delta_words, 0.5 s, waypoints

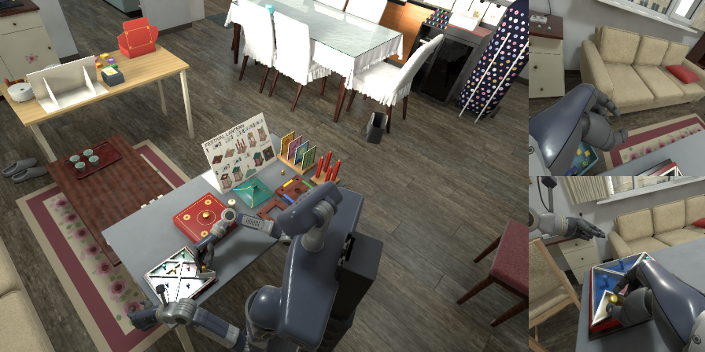R -191 1247 641, 5 62 -78, -97 -17 -20, 9, tips 15 30 124, 15 64 125, 6 43 74, -10 40 66, -21 39 60. L -406 1204 450, -52 61 60, 76 -1 66, 13, tips 15 -27 124, 15 -67 126, 7 -44 74, -10 -40 66, -21 -39 59. Base. Camera 1315, 4 73 69, 100 -5 0

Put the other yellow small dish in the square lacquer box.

R down 3 near 2 tipaway 0 close 9t500505500i500495500m500500500r499500500l500500500 L right 0 close 1t500500500i500501500m500500499r500500499l500500499 B500500500
